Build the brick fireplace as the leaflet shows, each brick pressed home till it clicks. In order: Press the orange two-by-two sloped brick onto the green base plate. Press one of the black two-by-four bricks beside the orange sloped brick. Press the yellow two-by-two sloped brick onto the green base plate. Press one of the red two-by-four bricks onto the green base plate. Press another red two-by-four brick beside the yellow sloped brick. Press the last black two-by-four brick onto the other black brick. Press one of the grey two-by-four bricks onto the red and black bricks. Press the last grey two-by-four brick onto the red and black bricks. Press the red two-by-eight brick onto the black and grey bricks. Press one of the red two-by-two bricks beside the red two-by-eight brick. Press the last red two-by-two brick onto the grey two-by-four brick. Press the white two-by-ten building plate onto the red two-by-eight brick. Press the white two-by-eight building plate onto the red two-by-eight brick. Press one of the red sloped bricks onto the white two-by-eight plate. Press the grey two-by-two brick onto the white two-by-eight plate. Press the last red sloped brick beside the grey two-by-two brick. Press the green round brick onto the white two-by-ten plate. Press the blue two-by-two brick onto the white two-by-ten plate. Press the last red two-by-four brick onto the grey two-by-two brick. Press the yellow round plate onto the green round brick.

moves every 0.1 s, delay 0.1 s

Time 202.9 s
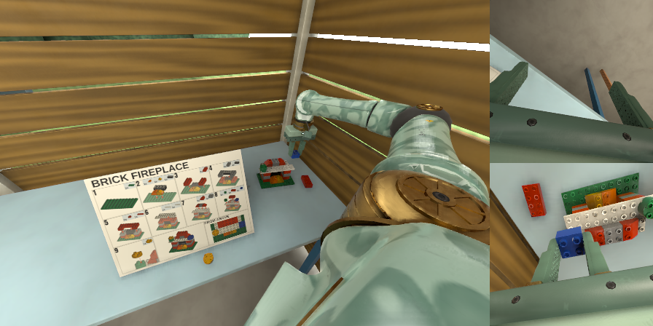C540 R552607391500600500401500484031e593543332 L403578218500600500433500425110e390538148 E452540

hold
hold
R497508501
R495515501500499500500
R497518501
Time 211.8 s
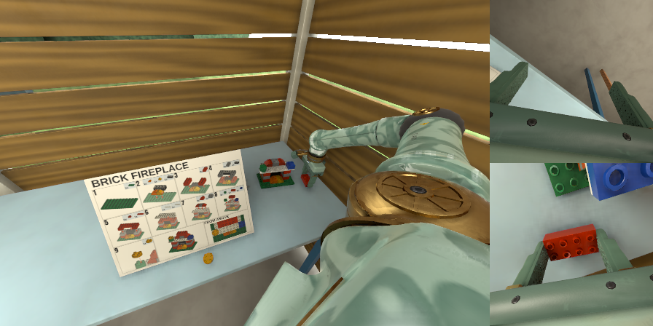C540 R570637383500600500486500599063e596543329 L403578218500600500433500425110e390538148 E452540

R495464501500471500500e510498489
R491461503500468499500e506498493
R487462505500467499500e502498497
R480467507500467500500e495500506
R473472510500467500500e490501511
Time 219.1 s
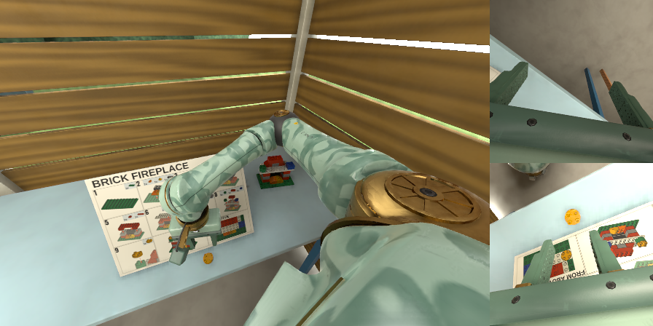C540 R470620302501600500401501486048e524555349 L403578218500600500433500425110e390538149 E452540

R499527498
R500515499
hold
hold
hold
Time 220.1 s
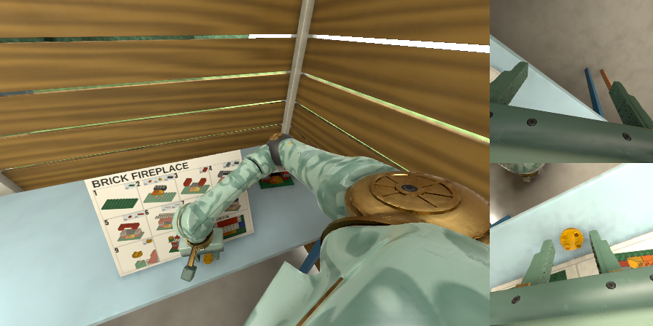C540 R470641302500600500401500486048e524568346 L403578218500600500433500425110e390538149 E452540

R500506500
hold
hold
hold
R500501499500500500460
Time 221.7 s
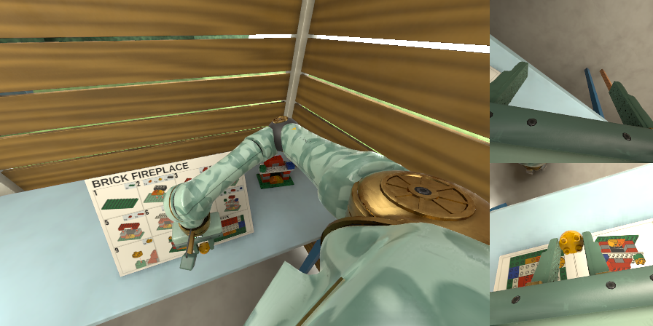C540 R470617302499600500406499466031e525553350 L403579218500600500433500425110e390538149 E452540

R503447501500486499500
R505447502500486499500
R508447505500487499500
R511449508500487500500
R516452513500486500500
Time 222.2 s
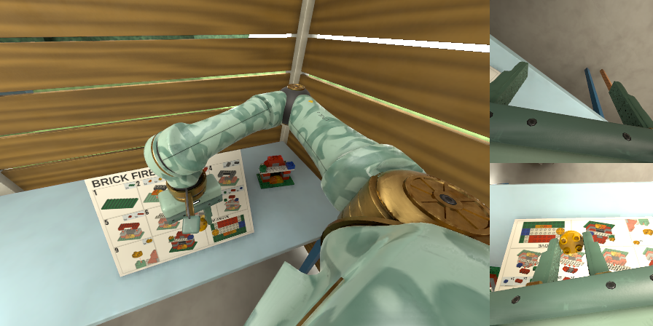C540 R472591304499600500416499446031e527538351 L403578218500600500433500425110e390538149 E452540

R522456518501486499500
R530465524501486499500e542487500
R536476529500487499500e549501499
R539487533500487499500e554507496
R540495535501487499500e554510492
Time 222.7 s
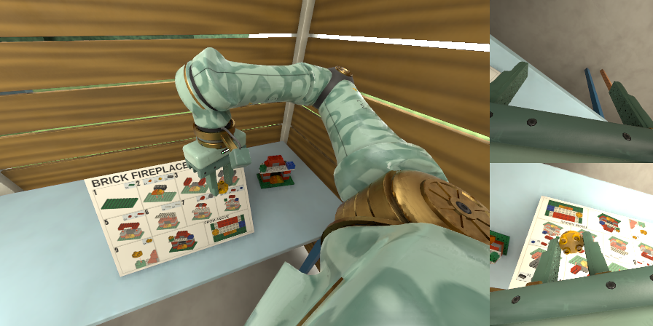C540 R487572316499600500432499427031e547529351 L403578218500600500433500425110e390538149 E452540

R539499538501486499500
R537501541500486499500
R533501544500487499500
R529501547501487500500
R525501549501487500500
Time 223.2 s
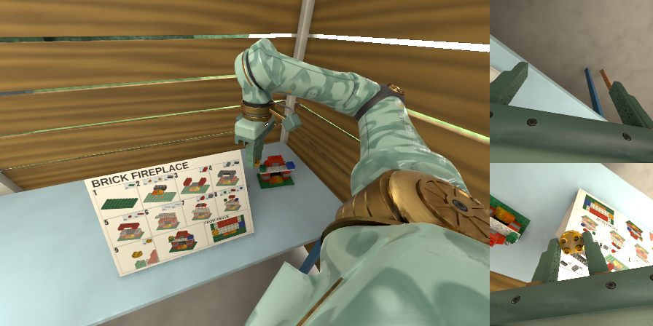C540 R507571340499600499455499411031e577537343 L403578218500600500433500425110e390538149 E452540

R521501550501487499500
R517502552501486499500
R514504554501486500500
R512511552502487500500
R510520549502487500500
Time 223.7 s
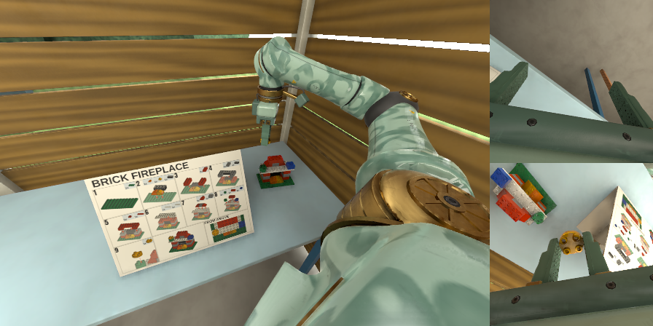C540 R516573368500600499479499402031e580539341 L403578218500600500433500425110e390538149 E452540

R508531542501487500500
R506540535501486500500
R505547525502486500500
R504551517502487500500
R502550510501488501500
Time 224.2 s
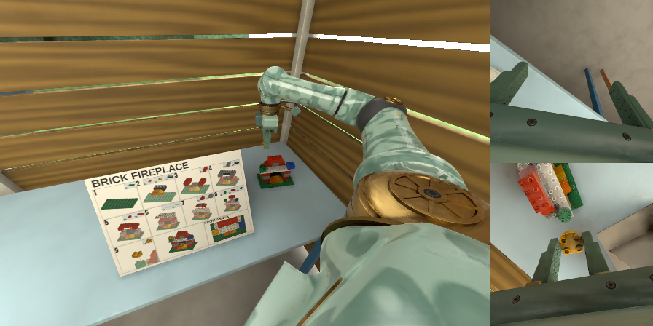C540 R519592384500600499501499400031e578542342 L403578218500600500433500425110e390538149 E452540

R501547506501489501500
R501537503501491500500
R501525502501495500500
R500513500500498500500
hold
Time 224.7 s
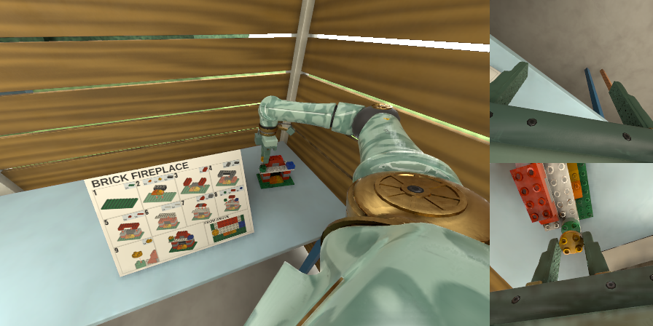C540 R519611386500600500517500401031e577547343 L403578218500600500433500425110e390538149 E452540

hold
hold
R500508501
R500515501
R499517501
R499516500
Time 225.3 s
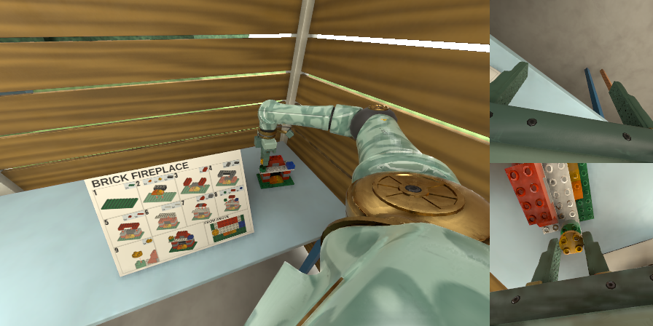C540 R519614386500600500517500401031e576548343 L403578218500600500433500425110e390538149 E452540

R500511500
R500506500
R500504500500501500500
R500504499
hold
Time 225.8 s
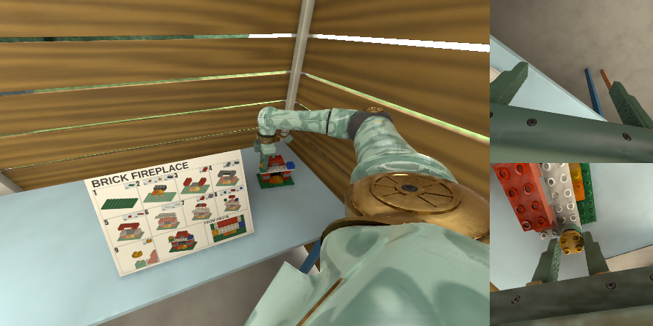C540 R519619387500600500516500401031e575549344 L403578218500600500433500425110e390538149 E452540

hold
R501504500
R501507500500500499500
R501509500
R501511500
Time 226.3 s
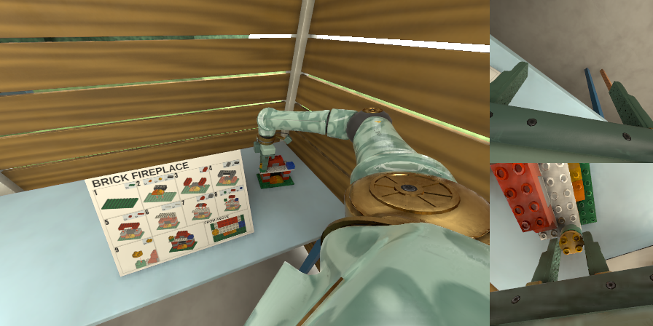C540 R519620387501600500516500401031e575550344 L403578218500600500433500425110e390538149 E452540

hold
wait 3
R501506499
R501505499
R501504499
R501503499
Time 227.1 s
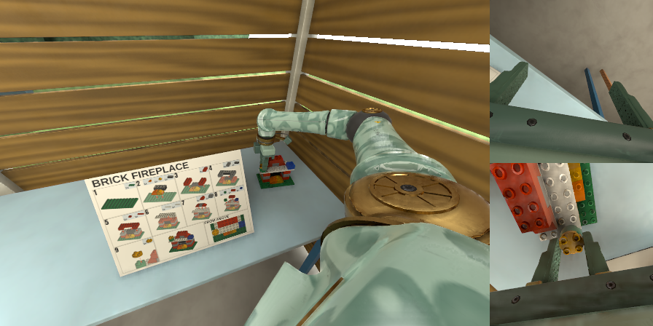C540 R519620387501600500516500401031e575550344 L403578218500600500433500425110e390538149 E452540

R501502500499500500513
hold
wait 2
R500500499
hold
hold
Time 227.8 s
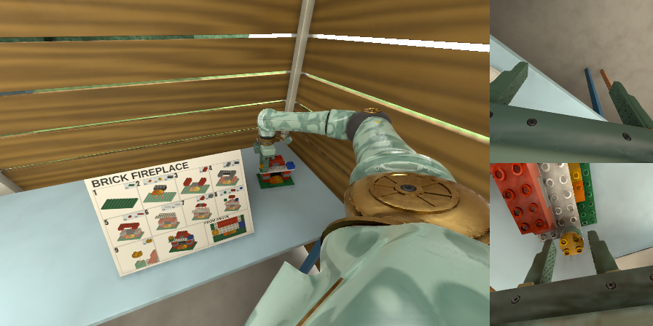C540 R519620386501600499516499401044e575550344 L403578218500600500433500425110e390538149 E452540

hold
R501487499
R501472498501500501500
R501461495
R502456490
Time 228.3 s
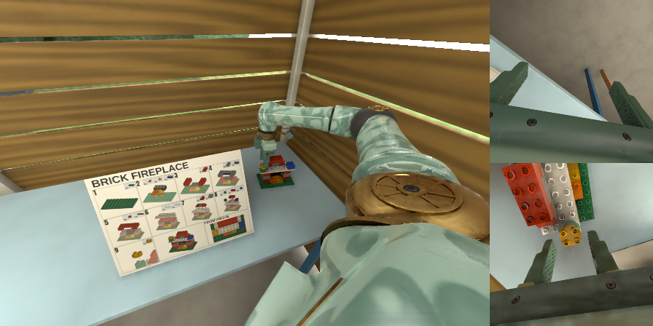C540 R519609385500600501516501401044e578547343 L403578218500600500433500425110e390538149 E452540

R504458481
R506463473499500500526
R507470465
R508478460
R508485457
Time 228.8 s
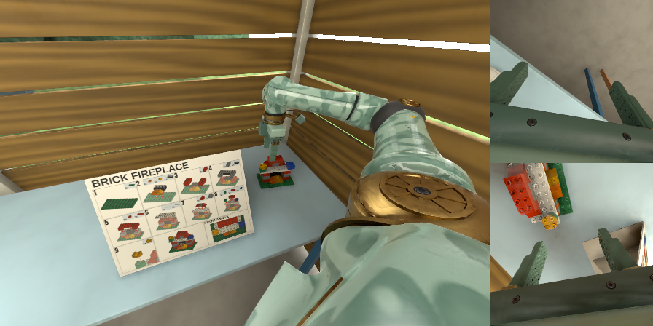C540 R522591370499600501516501401070e587542337 L403578218500600500433500425110e390538149 E452540

R508492458
R507497465
R505500475e509500493
R503501486e504502497
hold
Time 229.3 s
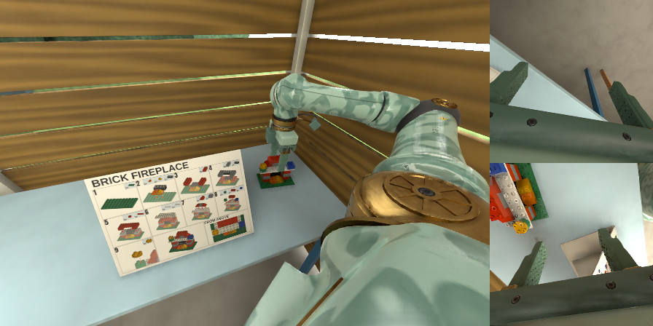C540 R525587355499600500516500401070e594540331 L403578218500600500433500425110e390538149 E452540

hold
hold
hold
hold
hold
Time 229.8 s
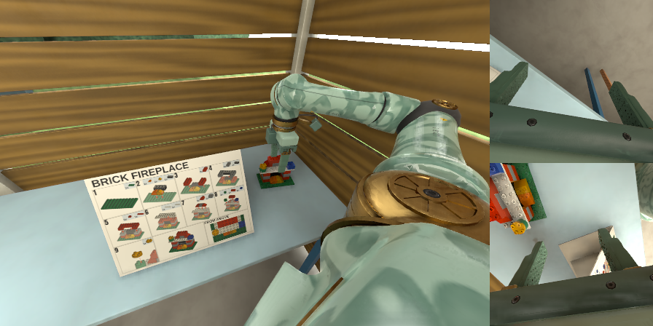C540 R525588355500600500516500401070e594540331 L403578218500600500433500425110e390538149 E452540

hold
hold
hold
hold
hold
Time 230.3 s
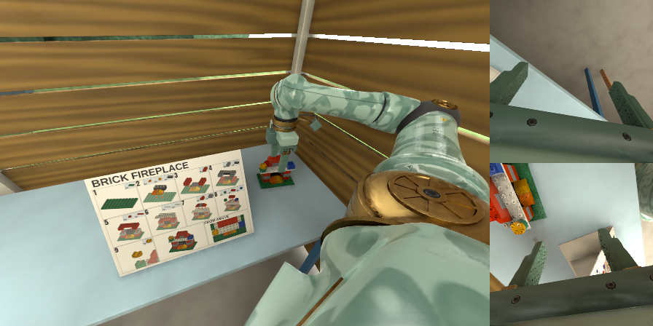C540 R525588355500600500516500401070e594540331 L403578218500600500433500425110e390538149 E452540

done
